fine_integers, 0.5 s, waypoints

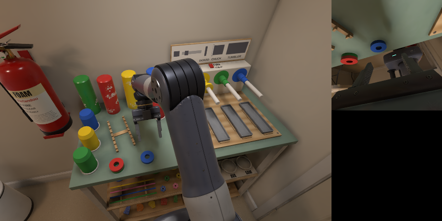R 433 116 93, -64 -1 -77, 1 -100 1, 76. Base. Head -12 44. Camera 22 137 637, 70 -15 -70, -21 -98 0
43286,11617,9329,29450,139,-10668,7556,0,0,0,-2104,7680

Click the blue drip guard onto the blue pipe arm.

42185,14048,6942,28850,137,-12383,7556,19,6,2,-2099,7678
